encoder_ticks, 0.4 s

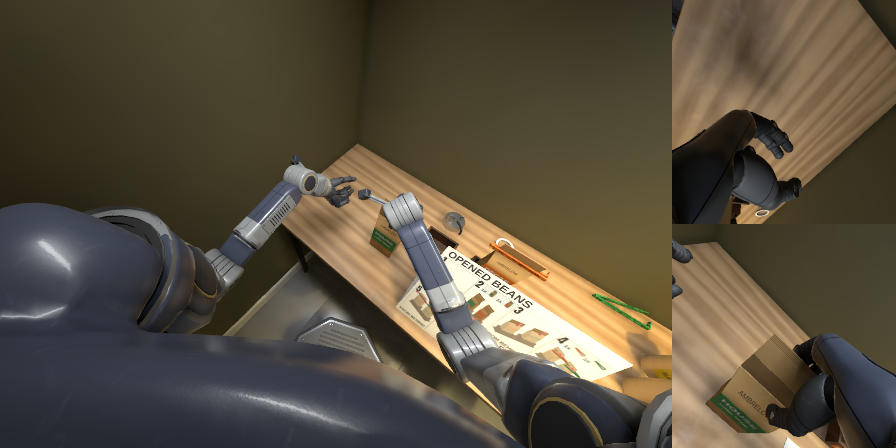R joints 3 21 -43 92 -15 -85 51, 495 -49 1013, 0 0 -100, 97 -22 0, 34, tips 15 21 124, 21 71 125, 4 69 125, -12 70 122, -27 75 109. L joints 49 28 -67 84 42 -57 152, 583 121 1016, 74 -63 -21, 14 -16 98, 31, tips 15 -24 125, 24 -70 126, 6 -70 125, -10 -40 66, -22 -39 59. Torso joints 776. Base. Head 17 61. Camera 97 21 1620, 47 15 -87, 30 -95 0
2086,2289,1563,3100,1879,1080,2632,34,15,21,124,21,71,125,4,69,125,-12,70,122,-27,75,109,2606,2362,1284,3005,2522,1398,3782,31,15,-24,125,24,-70,126,6,-70,125,-10,-40,66,-22,-39,59,776,0,0,2048,2247,2736

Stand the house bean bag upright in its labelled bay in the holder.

2086,2289,1563,3100,1879,1080,2632,21,15,28,124,21,64,125,4,61,125,-12,62,122,-27,68,109,2606,2362,1284,3005,2522,1398,3782,32,15,-23,125,24,-70,126,6,-71,126,-10,-40,66,-21,-39,59,776,0,0,2048,2247,2736
